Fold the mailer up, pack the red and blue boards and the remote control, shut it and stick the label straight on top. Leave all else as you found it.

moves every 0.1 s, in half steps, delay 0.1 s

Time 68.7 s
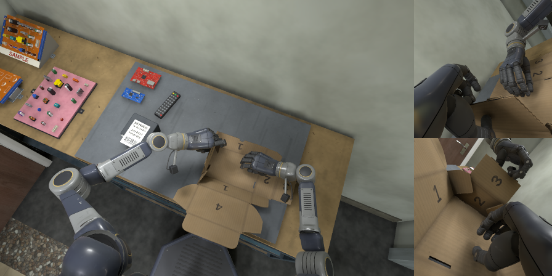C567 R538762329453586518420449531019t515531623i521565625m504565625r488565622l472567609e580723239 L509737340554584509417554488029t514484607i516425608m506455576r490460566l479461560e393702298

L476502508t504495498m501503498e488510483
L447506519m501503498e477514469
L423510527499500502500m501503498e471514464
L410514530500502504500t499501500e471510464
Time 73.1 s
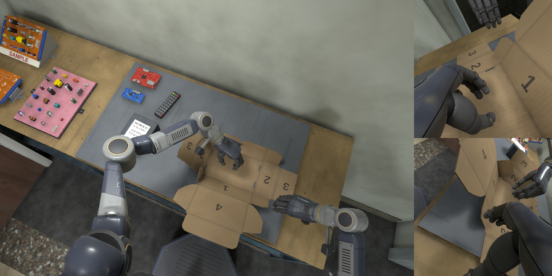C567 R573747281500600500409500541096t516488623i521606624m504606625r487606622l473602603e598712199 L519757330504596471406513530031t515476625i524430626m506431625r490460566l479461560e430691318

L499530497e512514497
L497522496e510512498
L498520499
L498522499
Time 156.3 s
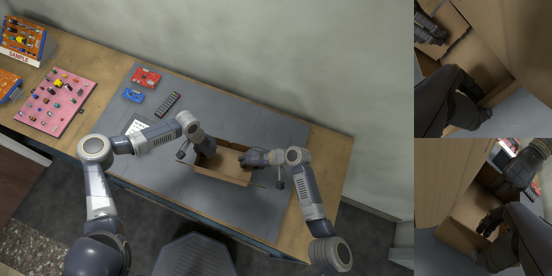C567 R540756329494600502404493528025t515527624i523566625m507567624r490541563l478540557e587708250 L490759342474596510410472535004t514467624i517448624m502448623r490457556l478458551e415684316

Rt500507499i500494499m499495499
Rt500508498i499494499m500495499r500500499l501500499
R499504502498500495500t501510498i499493498m500495499
R496508503495500482500t501511497i499493498m500495499e500478518
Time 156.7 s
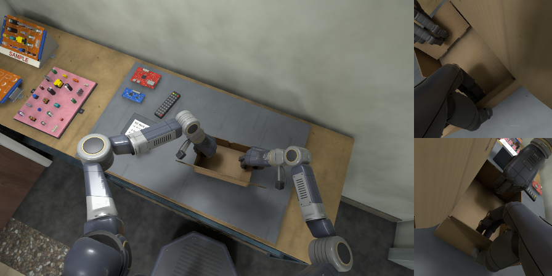C567 R540756328494600502404494528020t515529623i524564625m506564624r490540562l479540556e587707250 L490759342474596511410472535004t514467624i517448624m502448623r490457556l478458551e415684316

R496510503493500474500t501512497i499492498m500495499r500501499e499470526
R496512503491500473500t501513496m500494498l500500499e493472528
R496512503494500481500t501514496i499492498
Rt501516495m500494498r499500499
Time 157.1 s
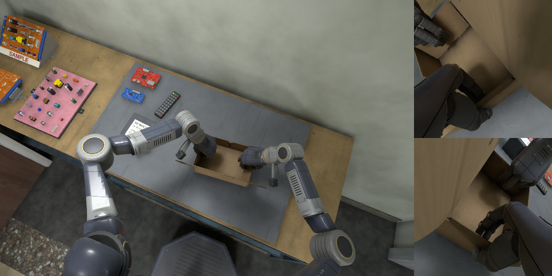C567 R540757329511599497405512528017t515530623i523561624m506561623r490541561l479540555e586701255 L490759342474596511410472535004t514467624i517448624m502448623r490457556l478458551e415684316

R500510500499500497500
Rt501519495i499493498l500500499
Rt501519494i499492498m499494498r500501499
Rt502520494m499493498
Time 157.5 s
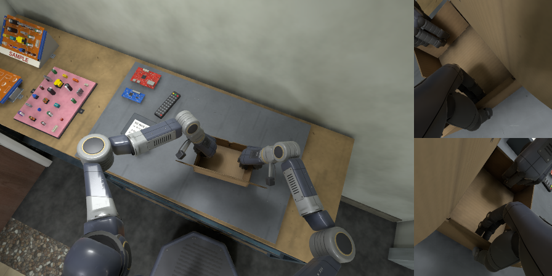C567 R540757329513599497405514528015t515531623i523560624m506561623r490541560l478540554e586701255 L490759342474596511410472535004t514467624i517448624m502448623r490457556l478458551e415684316

Rt502521493i499491497m499492497r500501499
Rt502522492i498490496m500492497r500500499
hold
R499508502t502524491m500491496r500500499l500501499
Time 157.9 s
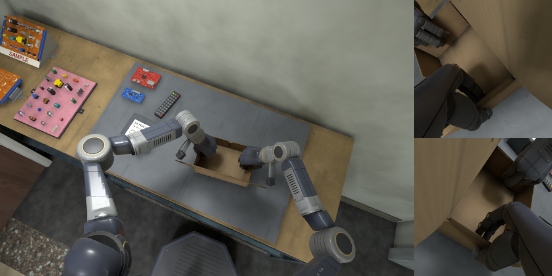C567 R540757328513599497405514528014t515531623i523559624m506560623r490542559l478540554e586701255 L490759342474596511410472535004t514467624i517448624m502448623r490457556l478458551e415684316

hold
Rt502525490i499489496m499490496
R499508502501500507500t503526490i499488496r500501499l501500499
R502508501504500515500t503527489m499489495
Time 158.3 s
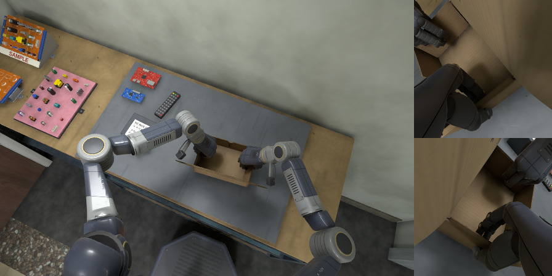C567 R540757328513599497405513528013t514532623i523559624m506560623r490542559l478541553e586702255 L490759342474596511410472535004t514467624i517448624m502448623r490457556l478458551e415684316

R504506500507498523500
R507506499506498525500t503528488i497487494m500488494r500500499
R504506500505500518500t503528488i497485494m500487494
hold
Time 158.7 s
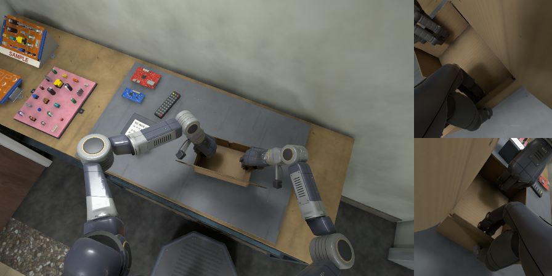C567 R541757328497600501404497528011t515534622i524560625m506560624r490543557l479541552e587707250 L490759342474596511410472535004t514467624i517448624m502448623r490457556l478458551e415684316

Rt503528488i497483493m499486493r500500499l500501499
R500508500499500502500t503529487m499485492
hold
hold
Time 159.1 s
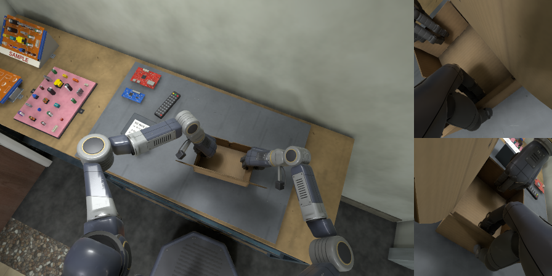C567 R541757328496600502404496528011t515534622i524560625m505560624r490543557l478542551e587707250 L490759342474596511410472535004t514467624i517448624m502448623r490457556l478458551e415684316

hold
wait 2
R499514502497500496500
R496520503496500489500
R496528503495500487500
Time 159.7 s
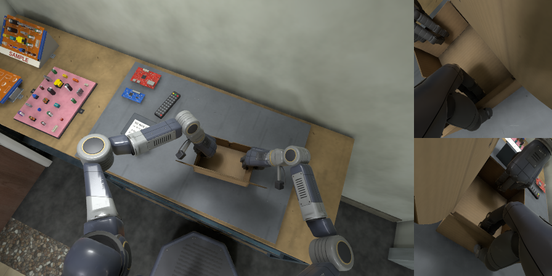C567 R541757328500600501404500528010t515535622i523559625m505559624r490543556l478542551e587706251 L490759342474596511410472535004t514467624i517448624m502448623r490457556l478458551e415684316

R496534503494500486500t505530486i497484493m500487493
R496538503494502486500
R495542502494502486500
R497542501
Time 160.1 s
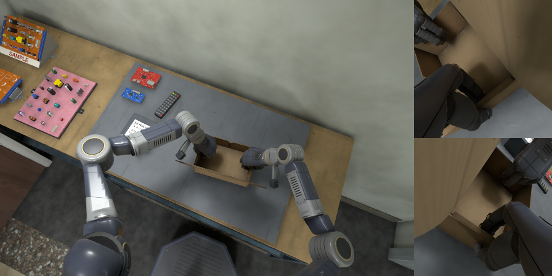C567 R541759328511599499405511528004t515535622i522554623m506554621r490543554l478542551e586703254 L490759342474596511410472534004t513467624i517448624m502448623r490457556l478458551e415684316

R497538501494500499500i499490495m499492496r500500502e494504504
Ri499491496
hold
hold
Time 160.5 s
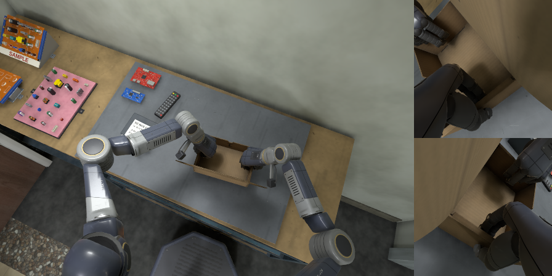C567 R541759328513599499405513528004t515535622i522553622m505553621r490543553l478542551e586702254 L490759342474596511410472534004t513467624i517448624m502448623r490457556l478458551e415684316

R498542499494500495500
R496548498492500489500
R498546499493502492500
hold
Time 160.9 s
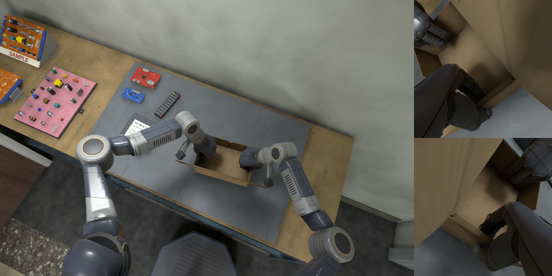C567 R541760328519598497406519528004t515533622i521552621m505552620r490543553l478542551e585701256 L490759342474596511410472534004t513467624i517448624m502448623r490457556l478458551e415684316

Rm500495498
R501540498
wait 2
R503534499497500507500t503525490i500496499m501498500
R504528497497500514500t502519493i500499500m501501501
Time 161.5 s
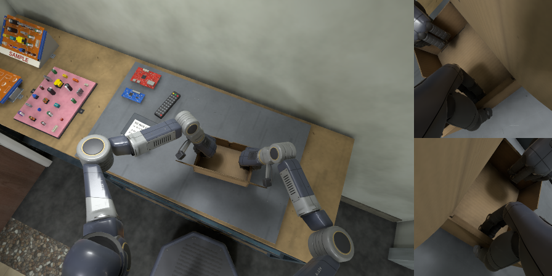C567 R541760328519598497406519528004t515533622i521551621m505552620r490543553l478542551e585701256 L490759342474596511410472534004t513467624i517448624m502448623r490457556l478458551e415684316

R505524498498500517500t502516495i501501501m501502502
R505520498499502515500t502513496i501503501m500504502
Rt502512497i501503501m500504502
R507522499497502507500t501511497i500503501
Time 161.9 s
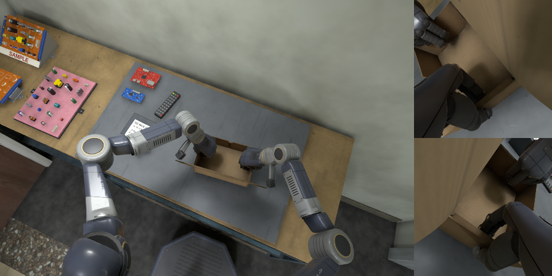C567 R540759329511599500404511527009t515531623i523554623m506555622r490543554l478542551e586703254 L490759342474596511410472535004t513467624i517448624m502448623r490457556l478458551e415684316

Rt501510498m500502501
Rt501509498m500502501
hold
Rt501508498i500501500
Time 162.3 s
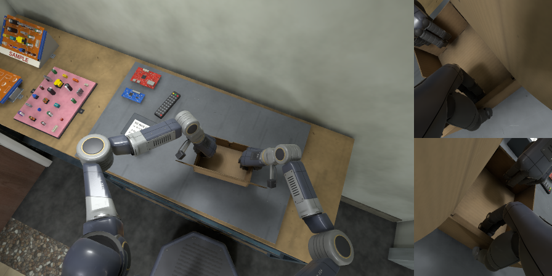C567 R540759329511599500404510527012t515530624i523557623m506558623r490543554l478542551e586704254 L490759342474596511410472535004t514467624i517448624m502448623r490457556l478458551e415684316

hold
hold
hold
R508516497497502507500t501510498i500498500m500499500
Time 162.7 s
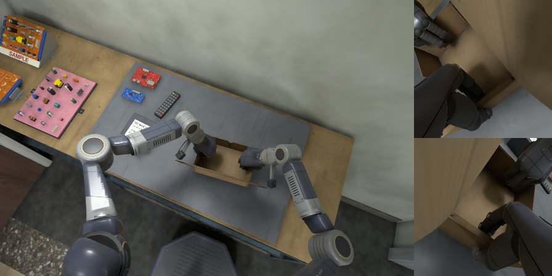C567 R540759329510599500404510527014t515530624i523558624m506559623r490543554l478542551e586704253 L490759342474596511410472535004t514467624i517448624m502448623r490457556l478458551e415684316

R508512497t502518494i500494498m500496498r499500503
R507508499497502507500t502521493i499493498m500494497
R507504499498502508500t503523492i499491497m500493497r499500502
Rt503523492i499493498
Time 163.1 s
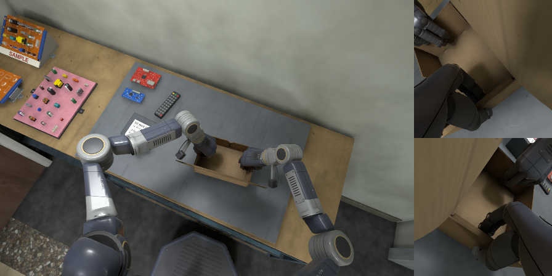C567 R540759328508600499404508527010t514531624i523556623m506556622r490544555l478542551e586704253 L490759342474596511410472535004t514467624i517448624m502448623r490457556l478458551e415684316

Rt504524491m500496499r500499500
hold
Rm499498500
hold
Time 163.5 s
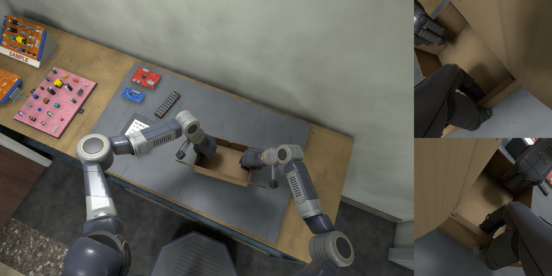C567 R540759328508600500404507526006t515532624i523553623m506553622r490544556l478542551e586704253 L490759342474596511410472535004t514467624i517448624m502448623r490457556l478458551e415684316

hold
Rt504524491
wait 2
R504514500496504503500
R504518500497504501500
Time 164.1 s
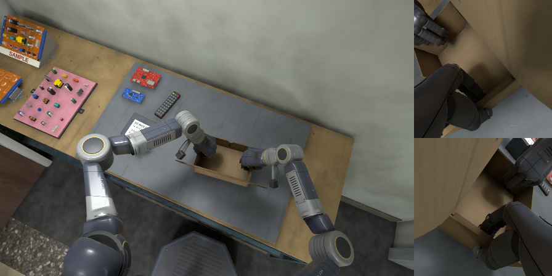C567 R540759328509600500404508526006t515532624i523553623m505553622r490544555l478542551e586704253 L490759342474596511410472535004t514467624i517448624m502448623r490457556l478458551e415684316

R504524500496504500500m500499500
R504528500496504500500
R504532500494504499500t503523492i499496499m500498499
R505536498494504499500
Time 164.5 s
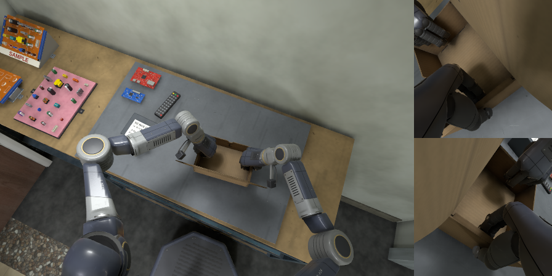C567 R540759328513599499404512527005t515532624i522552622m505552622r490543554l478542551e585703254 L490759342474596511410472535004t514467624i517448624m502448623r490457556l478458551e415684316

R505536498
Rm500498499
hold
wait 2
R505536498495502502500t502521492i500498499m500499499
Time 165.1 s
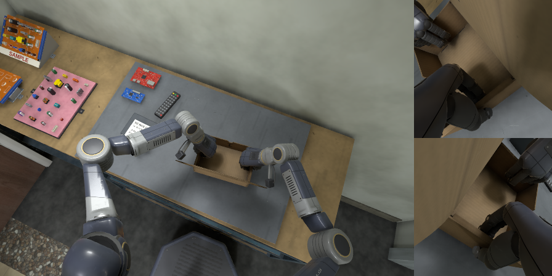C567 R540760329514599499405514527005t515532624i522551623m505551621r490543553l478542551e585703255 L490759342474596511410472534004t514467624i517448624m502448623r490457556l478458551e415684316

R507540499494502499500t502520493i500499499m501500500
R508544497493502497500t502519494i500499500
R508544497491502496500t502518494m500501501
Ri500499500e496506500
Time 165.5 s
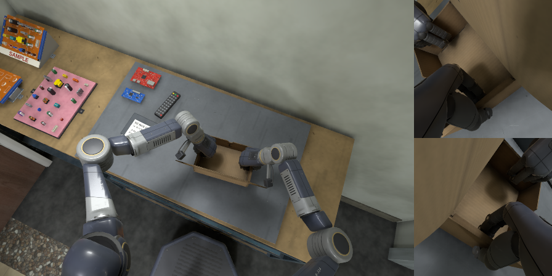C567 R540760329518598498405518527005t515532624i522552622m506552621r490543552l478542551e585702256 L490759342474596511410472534004t514467624i517448624m502448623r490457556l478458551e415684316

R509538495t502517495
hold
Ri500499500
Rt501516495
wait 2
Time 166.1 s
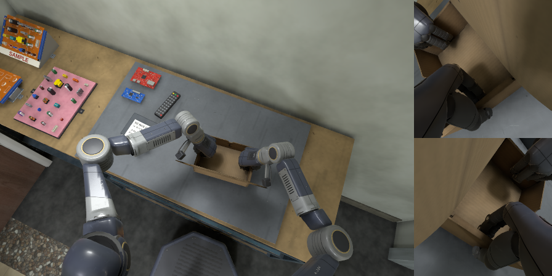C567 R540761329520598497406520527006t515532624i523552623m506553622r490542551l478542551e585701257 L490759342474596511410472534004t514467624i517448624m502448623r490457556l478458551e415684316

L494518504493494492500t505466485i503513495m503510495
L492512503490490480500t505470488i504511496m503508496
L492510503490488475500t504474490i503510496m502507497
L494512499491490478500t503477491i500510496
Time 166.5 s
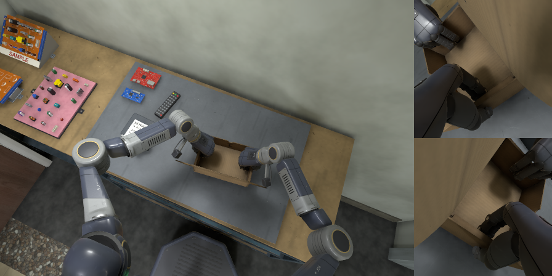C567 R540761329521598497406521526006t515532624i523552623m506553622r490542550l478542551e585701256 L490759343487599505406486530004t515466624i523447625m505447623r490457556l478458551e409689313

L495520497t502478492i498509496m500507496e484518488
L497528496498498504500t502480493m500507496
L499534497499500511500i499508497m500506497
L497538496501502512500t502481493m500505498
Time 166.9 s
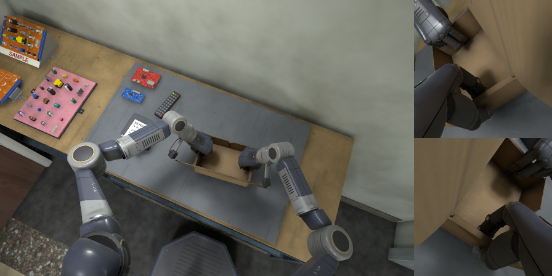C567 R540761329521598497406521527006t515532624i523552623m506553622r490542550l478542551e585701257 L490759343490599504404489528004t514467624i523448624m505448622r490456555l478458551e408689313

L495542497500500513500t502480494i499506498
L492542498498500513500t502481494
L492540498m500504499
hold
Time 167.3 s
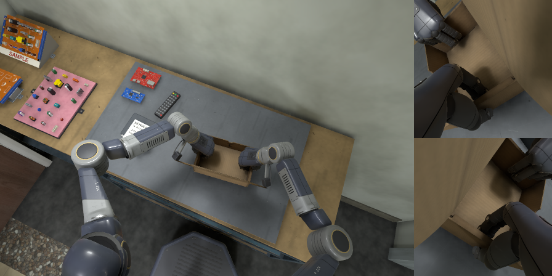C567 R540761329521598497406521526006t515532624i523552623m506553622r490542550l478542551e584701257 L491761343484598507406482528004t514468625i523449624m506449622r490457553l478458551e411688314

hold
L502504505500500500500
hold
hold
